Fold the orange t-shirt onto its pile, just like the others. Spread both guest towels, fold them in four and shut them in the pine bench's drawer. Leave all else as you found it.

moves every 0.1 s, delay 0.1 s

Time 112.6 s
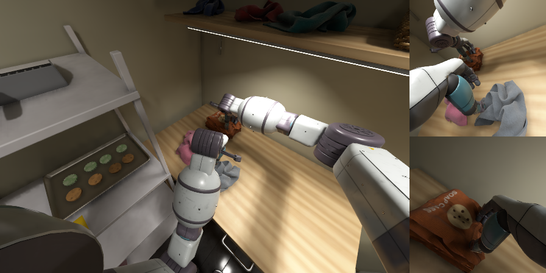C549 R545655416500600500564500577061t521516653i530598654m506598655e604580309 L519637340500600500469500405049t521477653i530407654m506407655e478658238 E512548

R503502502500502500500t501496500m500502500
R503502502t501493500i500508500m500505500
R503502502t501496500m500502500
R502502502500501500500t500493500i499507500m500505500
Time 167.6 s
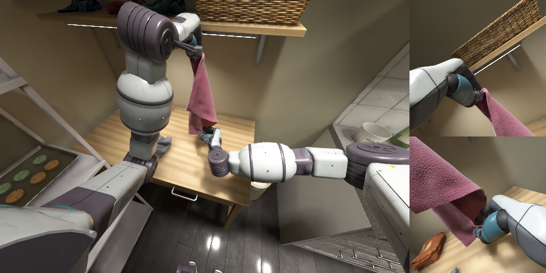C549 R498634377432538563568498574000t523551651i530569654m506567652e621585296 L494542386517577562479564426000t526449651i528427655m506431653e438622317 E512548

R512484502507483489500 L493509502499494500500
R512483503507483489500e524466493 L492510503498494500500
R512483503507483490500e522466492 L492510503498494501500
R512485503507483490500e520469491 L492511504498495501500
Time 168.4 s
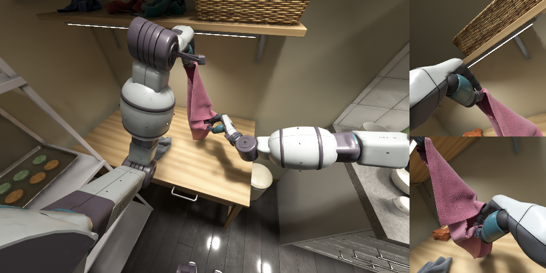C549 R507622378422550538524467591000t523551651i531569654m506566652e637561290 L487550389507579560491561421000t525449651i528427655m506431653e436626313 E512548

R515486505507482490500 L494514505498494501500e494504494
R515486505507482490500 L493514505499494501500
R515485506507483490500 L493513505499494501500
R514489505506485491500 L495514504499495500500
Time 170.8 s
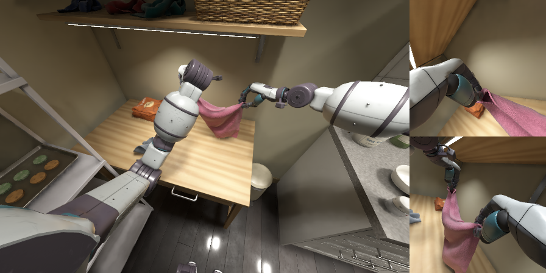C549 R552602395459587528456454577000t523551651i531569654m506566652e654546271 L479591415480590540540544420000t525449651i528428655m506431653e441631309 E512548

R512497509501513497500 L504507515499495499500
R515498511502514497500 L505508516499494499500
R515496513503515496500 L504508518499494499500
R516497515502516496500 L504507520499494500500i501520492
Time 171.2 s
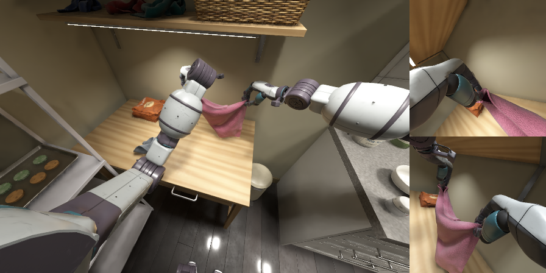C549 R556601398467588534465455582000t522551651i531569654m506566652e654552270 L480594420479591537545542421000t525449651i528428655m506431653e445629311 E512548

R514497516502517495500 L504508521499493500500
R513498516502517495500 L504507521499493499500
R512498516503517495500 L505506521499493499500
R513499516502517496500 L505505521499494499500
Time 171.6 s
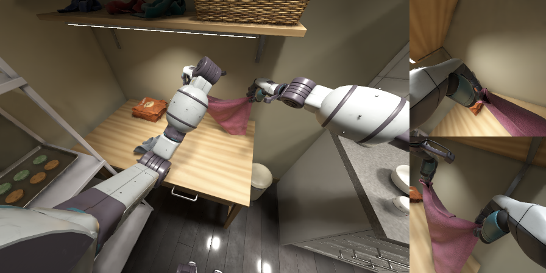C549 R564600406482588544483454587000t522551651i531569654m506566652e652562271 L481597428477592533554540426000t525449651i530428655m506431653e451625315 E512548

R512500516502516496500e488509514 L505504522500493500500e513485513
R511499517502516495500 L505503523500493499500e513483514
R510500518502516495500m501496498 L505501523499493499500
R508501514501513496500 L504500518
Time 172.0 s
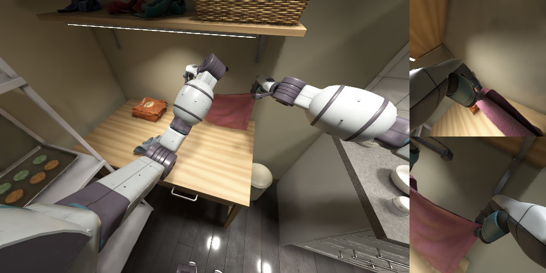C549 R569599412497587549501451587000t522552651i531569654m506567652e648566276 L483599437474592529561539431000t525449651i530428655m506431653e457619321 E512548

R504501507 L503500509500498500500
hold
R500499499501500499500
hold
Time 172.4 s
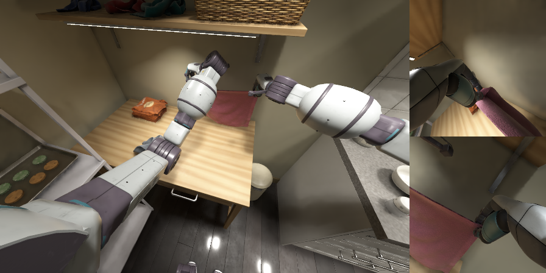C549 R572599416505587549510451586000t522552651i531569654m506567652e645567279 L485600442474593527564537433000t525449651i530428655m506431653e461614323 E512548

L499501500
hold
hold
R500500500
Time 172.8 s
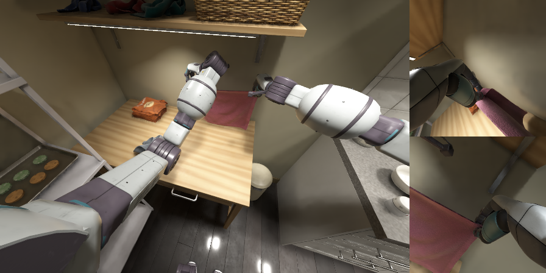C549 R572599416505586550509450586000t522552651i531569654m506567652e645568280 L485599442474593527564538433000t525449651i530428655m506431653e461615323 E512548

L499500499
R500500500
hold
hold
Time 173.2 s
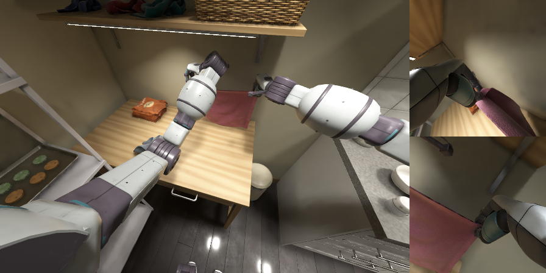C549 R572599416505586550509450586000t522552651i531569654m506567652e644568280 L484599442474593527564538433000t525449651i530428655m506431653e461615323 E512548

hold
hold
hold
hold
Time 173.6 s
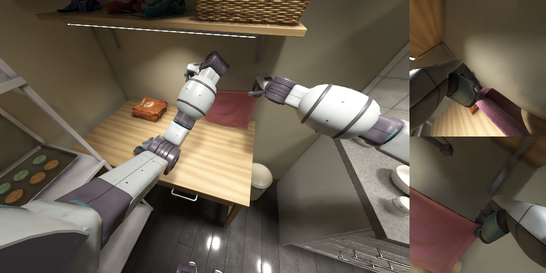C549 R572599416505586550509450586000t522552651i531569654m506567652e644568280 L484599442474593527564538433000t525449651i530428655m506431653e461615323 E512548

hold
hold
hold
hold
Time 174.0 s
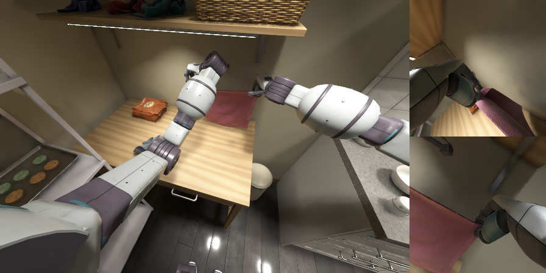C549 R572599416505586550509450586000t522552651i531569654m506567652e644568280 L484599442474593527564538433000t525449651i530428655m506431653e461615323 E512548

hold
hold
hold
hold
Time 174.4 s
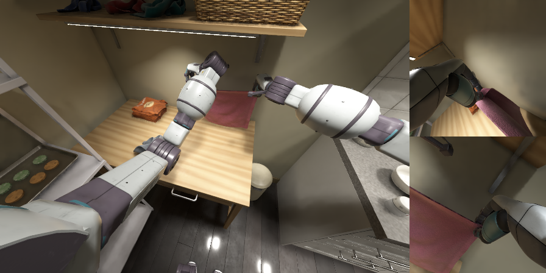C549 R572599416505586550509450586000t522552651i531569654m506567652e644568280 L484599442474593527564538433000t525449651i530428655m506431653e461615323 E512548

hold
hold
hold
hold
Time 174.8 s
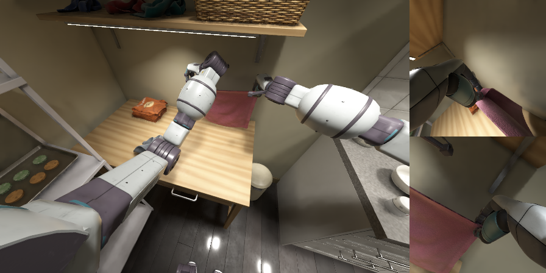C549 R572599416505586550509450586000t522552651i531569654m506567652e644568280 L484599442474593527564538433000t525449651i530428655m506431653e461615323 E512548

hold
hold
hold
hold
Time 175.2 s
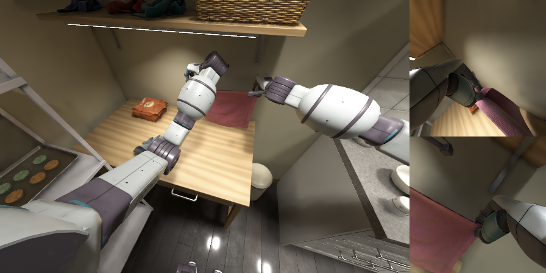C549 R572599416505586550509450586000t522552651i531569654m506567652e644568280 L484599442474593527564538433000t525449651i530428655m506431653e461615323 E512548

hold
hold
hold
hold
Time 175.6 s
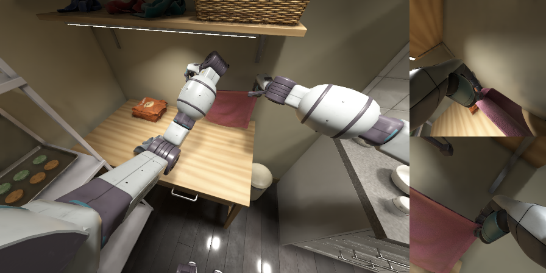C549 R572599416505586550509450586000t522552651i531569654m506567652e644568280 L484599442474593527564538433000t525449651i530428655m506431653e461615323 E512548

hold
hold
hold
R502502510 L501502511499500499500
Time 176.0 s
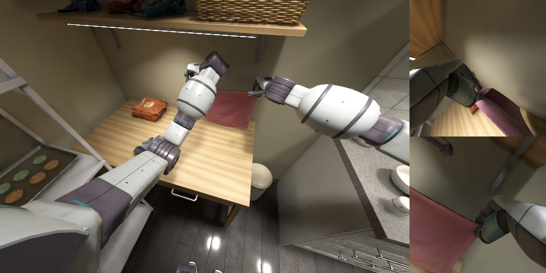C549 R572599416505586550509450586000t522552651i531569654m506567652e644568280 L484599442474593527564538433000t525449651i530428655m506431653e461615323 E512548

R504505520 L503504521499499499500
R504508525 L504507525498499498500
R505510522e491501510 L503509522498499498500
R503510517 L502509517499499498500
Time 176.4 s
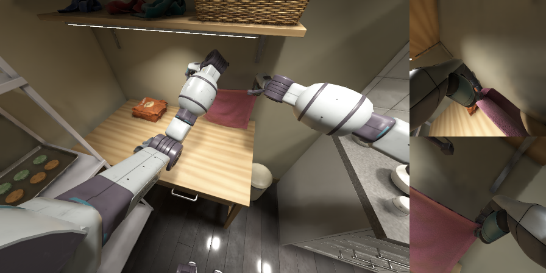C549 R573600421505587550509450586000t522552651i531569654m506567652e642569283 L485600447475593526565536433000t525449651i530428655m506431653e464611326 E512548

R503509512 L501508513499499498500t500478491
R501512507 L500510508499499498500
R501513504 L499511505499499498500i499520492
R500513500501501500500 L498513501499499498500
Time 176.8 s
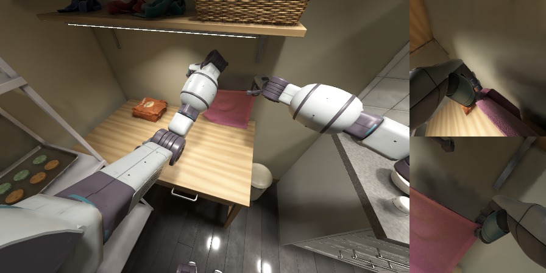C549 R574605428505587550509450586000t522552651i531569654m506567652e639570286 L486605454477595522567532433000t525449651i530428655m506431653e466606329 E512548

R499516495 L497515497498499498500m500507497
R497518489501501500500e502511494 L496517491498499498500
R497518486502502500500e503511492 L495518486498498498500
R495521481 L493521481498498498500
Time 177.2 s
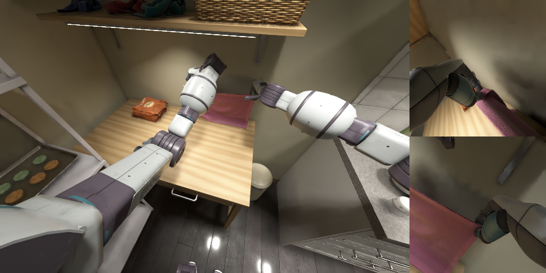C549 R573611427506586550510449586000t522552651i531569654m506567652e639574284 L485611452480596520569528434000t525450652i531428655m506431653e466609327 E512548

R493524478501501499500 L493522479498499498500
R493524476501501499500 L492523477498499498500
R493525475501501500500 L492523476497499498500
R493524474501502500500e504515486 L492523475497498498500e489522483
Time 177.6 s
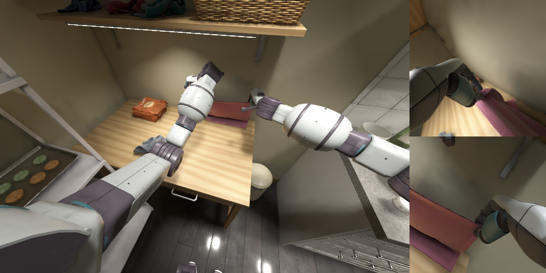C549 R571620418507585552511447584000t522552651i531569654m506567652e640581280 L483620444483597517571524434000t525450652i531428655m506431653e463618321 E512548

R493524474e504514487 L493523475497498498500
R493523475501501499500e503514487 L493523476497499498500
R494523476501501500500e502515487 L493522478497499497500
R494520478501502500500e501513489 L493519479498498497500
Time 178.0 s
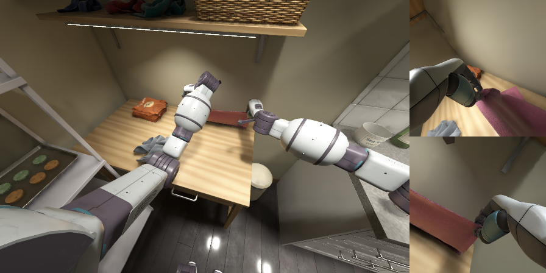C549 R568630408508584553513446583000t522552651i531569654m506567652e641587274 L480629434485598513573520435000t525450652i531429655m506431653e459626313 E512548

R494520480e500513490 L493519480498498498500
R494520481501501500500e500513490 L494519481498499498500
R495520481501501500500e500512490 L494519481497499498500
R495520480 L494518481497498498500
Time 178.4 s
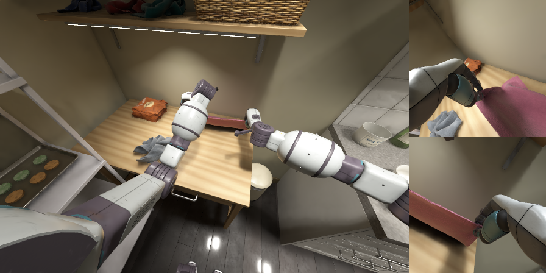C549 R566637401509584554514445583000t522552651i531569654m506567652e642592270 L478636427488599511575516436000t525450652i531429655m506431653e457633306 E512548

R494518480500501499500 L493517481498498498500
R494519480500502499500 L493518481498498498500
R494519480 L493518480498498498500
R494518480501501500500e499510491 L494516481498498498500
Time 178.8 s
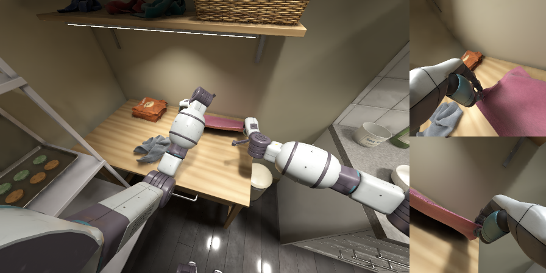C549 R564646392511583555515444582000t522552651i531569654m506567652e641597266 L475645418492599507577511437000t525450652i531429655m506431653e455639300 E512548

R495518480501501500500e499509491 L494516481498499498500
R494518480500502500500e499510492 L494517481497499498500
R494518480500502500500e498511491 L493517481497498498500
R494518480e498511491 L494516481498498497500
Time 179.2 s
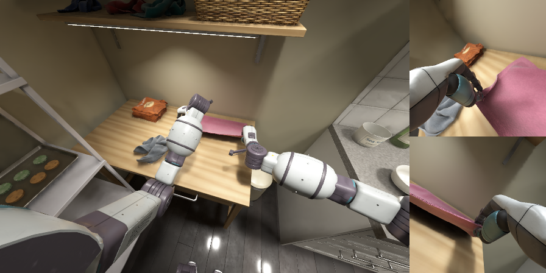C549 R561653384511583555517444581000t522552651i531569654m506567652e641602262 L473651410495600504579507438000t525450652i531429655m506431653e453644293 E512548

R495516481501501500500e498511490 L494515481498498497500
R495517480e498511491 L494516480498499498500
R495515481501501500500e498510492 L494514482498499498500
R496510488 L496508489
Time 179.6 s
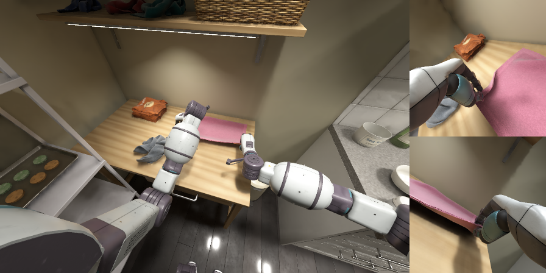C549 R559660376512582556518443580000t522552651i531569654m506567652e640606258 L470658402499600502580502440000t525450652i531429655m506431653e452648285 E512548

L498503496499499500500
L500500500
hold
hold
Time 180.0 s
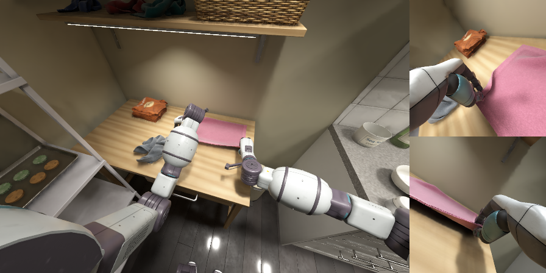C549 R558663373513582556519442580000t522552651i531569654m506567652e640608257 L469660399500600501581500441000t525450652i531429655m506431653e451649283 E512548

hold
hold
R500499499 L500499499
hold
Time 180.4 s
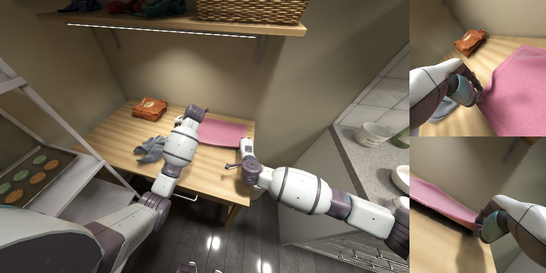C549 R558663372513582556519443580000t522552651i531569654m506567652e640608257 L469660399500600500581500441000t525450652i531429655m506431653e451649283 E512548

hold
hold
R501500499
Rt501514495i499488496m500498499 L498500501t499484494i499515494m500504498
R501500498t500500499i499498499m500504501 L496500501t497498499i499504498m500498500
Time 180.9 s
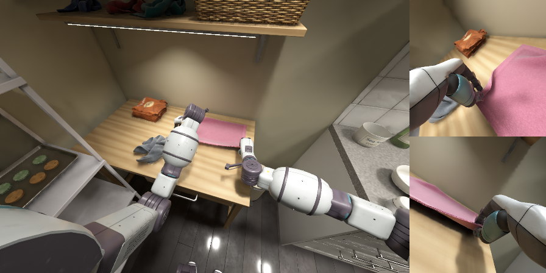C549 R558662372513582556519443580000t522552651i531569654m506567652e640608256 L469660398500600500581500441000t525450652i531429655m506431653e451649283 E512548

R500500498t499493502i499503501m500505502 L495500501t497505501i499499500m500497501
R500500497t499488502i499507501m500509502 L494500501t497509501i499494500m500493501
R499500496t500491502i500505500m499505501 L494500501t498507501i500495501m500497501
R499500495t500493501i500506500m500505500 L493500501t499507501i500495501m500495501
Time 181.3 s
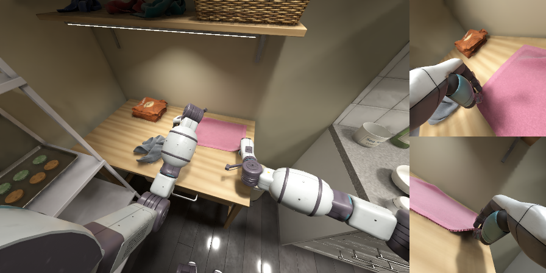C549 R558662371513582556519443580010t521543653i530573655m506574654e640608256 L467660399500600500581501441009t522456653i529427654m506426654e450649283 E512548

R499500495t500499500i500501500m500501500 L493499501t500502500i500499500m500499500
R499498493t500497500i500504500m500503500 L491498501500501500500t500504500i500496500m500495500
R498497491t500499500i500501500m500501500 L489497502501501501500t500501500i500499500m500499500
R497496488t500495500i500504500m500504500 L486495502502502502500t500504500i500496500m500496500
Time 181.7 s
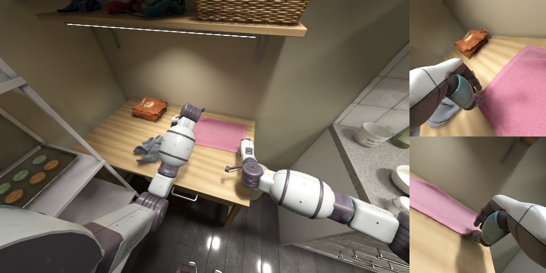C549 R558662368512582556519443580018t521539653i530577654m506577654e641608254 L464659399500600500580501440018t521461653i530423655m506423654e449649283 E512548

R497494486t500498500i500501500m500501500 L485493501502502502500t500502500i500499500m500499500
R496492485t500495500i500504500m500504500e504497496 L486492501501502502500t500505500i500495500m500496500e486499501
R496491485499500500500t500499500i500501500m500501500 L488491501501502502500t500501500i500499500m500499500e486498501
R495489488497496500500t501496500i500504500m500505500 L491488500503505503500t500504500i500496500m500496500
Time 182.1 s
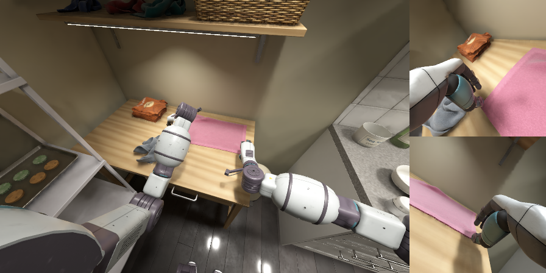C549 R557659363512582556519442580025t521535653i530581654m506580654e642608252 L458657400497600503579504438025t521465653i530420655m506420655e444649282 E512548

R494486490495492500500t501499500i500501500m500502500 L492485497505509504500t500501500i500499500m500499500
R492480492494490500500t500496500i500505500m500504500 L493481495505511505500t500504500i500496500m500496500
R488475493494489501500t500499500i500502500m500501500 L493476494506511505500t500501500i500499500m500499500
R485471495494489501500t500495500i500504500m500504500e511476507 L494473493506511505500t501504500i500496500m500496500
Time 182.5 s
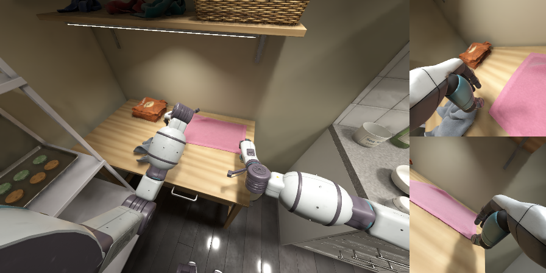C549 R553653359507585552510448585031t521532653i530584654m506584654e646603251 L455650399491599510570513430030t521467653i530417655m506417655e436650280 E512548

R483469496493489501500t500498500i500501500m500501500e509475511 L494472491505511505500t501501500i500499500m500499500
R481464498493490501500t500496500i500503500m500503500e507475514 L495467491505511505500t500504500i500496500m500496500
R481464499494490501500m500502500e505476515 L496467490505510505500t500503500
R486476499496493501500 L497479493503507503500
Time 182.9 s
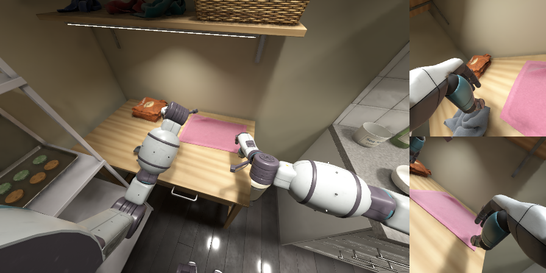C549 R546640357499590544498455590037t521529653i530587654m506587654e650593255 L452637396486597519557524422036t521470653i530413655m506413655e427650278 E512548

L499493497
hold
L501499501
hold
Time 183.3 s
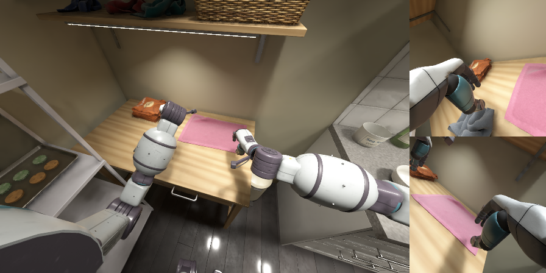C549 R543636356497591542494458590040t521528653i530588654m506588654e651589257 L452634395485597521553526420039t521472653i530412655m505412655e423649277 E512548

hold
B499500501
B491501504
B476502510
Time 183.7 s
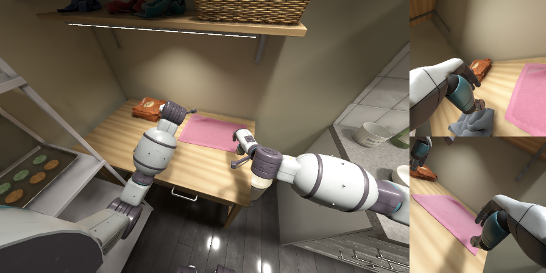C549 R543636356497591542494458590040t521528653i530588654m506588654e651589257 L452634395485597521554526420039t521472653i530412655m505412655e424649277 E512548

B460503517
B448503523
B444503525
B449502522
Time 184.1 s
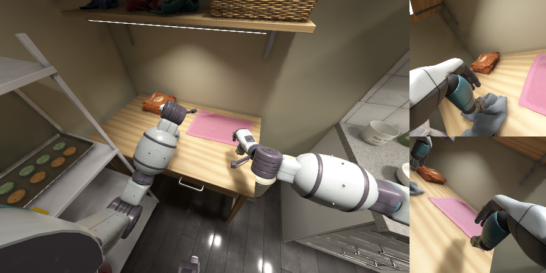C549 R543637356497591542494458591040t521528653i530588654m506588654e651589256 L452634394485597521554526420039t521472653i530412655m506412655e423649276 E512548

B461502517
R503503505 B478501510
hold
hold
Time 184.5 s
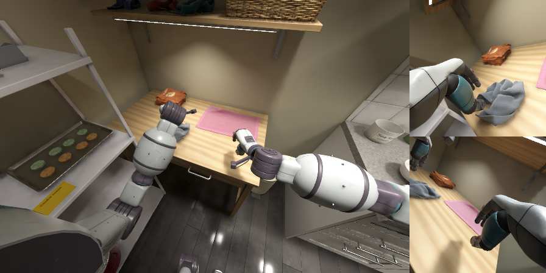C548 R544636357497590543494457590040t521528653i530588654m506588654e651589259 L452633395486596522554526420039t521472653i530412655m506412655e424649279 E512548

hold
hold
hold
hold
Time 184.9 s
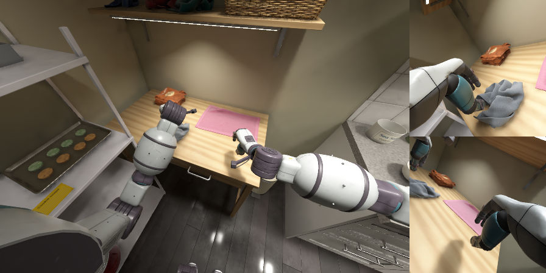C549 R543636356497591542494458591040t521528653i530588654m506588654e651589257 L452634395485597521554526420039t521472653i530412655m506412655e424649277 E512548

hold
hold
hold
hold
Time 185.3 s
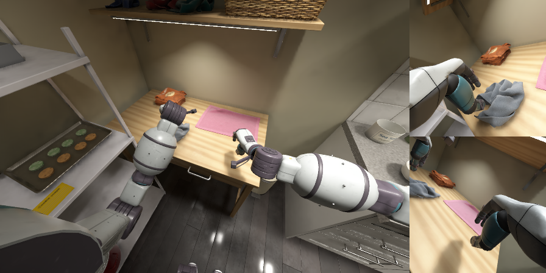C549 R544636356497591542494458590040t521528653i530588654m506588654e651589257 L452634395485597521554526420039t521472653i530412655m506412655e424649277 E512548

L495505495500505500500t500499500i500501500m500501500
L489511490500509500500t500498500i500503500m500502500
L485515488500511500500t500497500m500501500
L485513488500512499500t500493499i500505499m500502499
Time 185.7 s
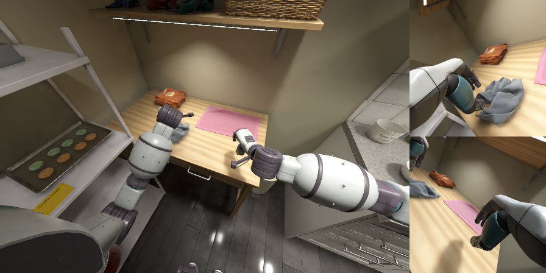C549 R543636357497591542494458590040t521528653i530588654m506588654e651589257 L450636393486597522549526417038t521471653i530413655m506413655e419650273 E512548

L487513488500512499500t500498500i500502500m500502500
L486514488500512500500t500498500i500503500m500502500
L487514488500512500500t500502500i500500501m500501500
L486513488500512500500t500498500i500502500m500503500
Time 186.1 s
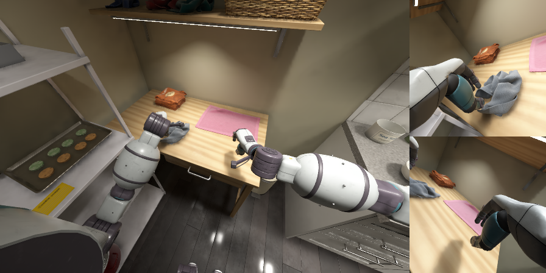C549 R543636357497591542494458590040t521528653i530588654m506588654e651589257 L444642388491597524532526409030t521467653i530417655m506415654e408650262 E512548

L486513488500511499500i500503499m500501500
L486514489500511499500t500500501i500502499
L486514489500512499500t500498500i500501500m500503500
L487513489500511500500t500496500i500502500m500502500
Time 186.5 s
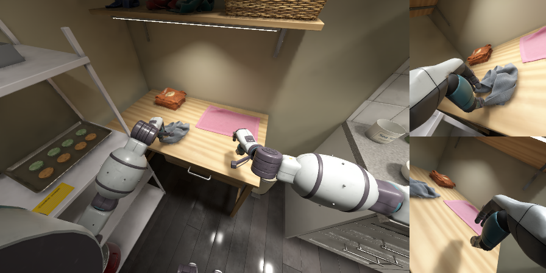C549 R544636357497591542494458590040t521528653i530588654m506588654e651589257 L439646384495597525519526405027t522466653i530420654m506417654e396647252 E512548

L492508493500507500500t500499500i500500501m500501500
L497503497t500499500i500501500m500501500
Li500499500
hold
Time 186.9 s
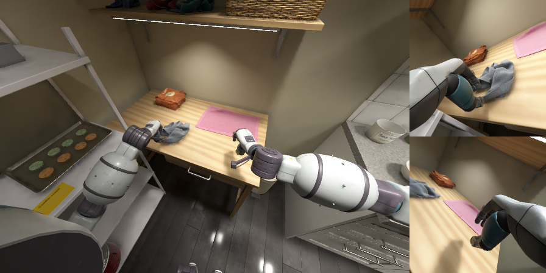C549 R544636357497591542494458590040t521528653i530588654m506588654e651589258 L436650381497597526509526404024t522464653i530420655m506419654e388644246 E512548

hold
hold
L500507504499500500500e498498503
L500514507498500500500
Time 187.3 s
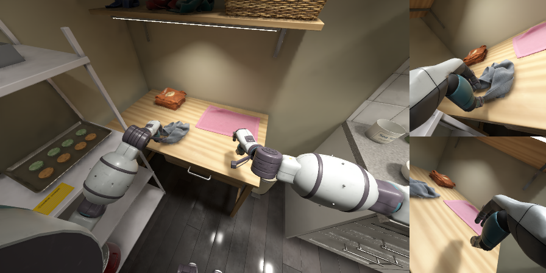C549 R544636357497591542494458590040t521528653i530588654m506588654e651589257 L436650381497597526509526404024t522464653i530420654m506420654e388644246 E512548

L500518508497500500500i500501500m500501500
L500517507
L500514506499500499500
L500512504499500499500
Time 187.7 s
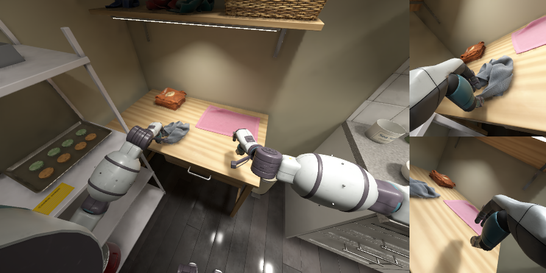C549 R544636357497591542494458590040t521528653i530588654m506588654e651589257 L436657384498597523509523403023t522464653i530420654m506420654e389644247 E512548

L500512503
L500512502499500500500
L500511502
L500509501
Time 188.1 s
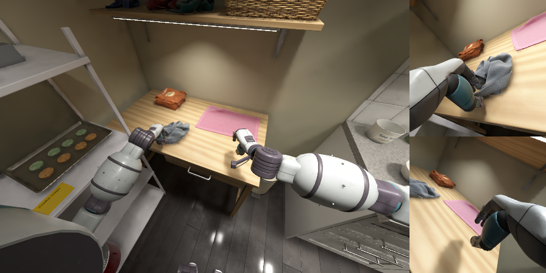C549 R544636357497591542494458590040t521528653i530588654m506588654e651589257 L436662385498598521510521403023t522464653i530421654m506420654e390645248 E512548

hold
L500502500
hold
Lt500497500i500503500m500503500
Lt500496499m500501499
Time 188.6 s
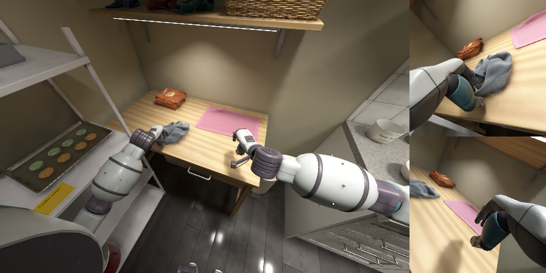C549 R544636357497591542494458590040t521528653i530588654m506588654e651589258 L436664385498598521510521403023t522464653i530421654m506420654e391645247 E512548

Lt500499500i500501500m500501500
Lt500499500i500501500
Lt500493499i500505499m500503500
Lt500500501i500501500m500501500
Lt500498500i500502500m500503500
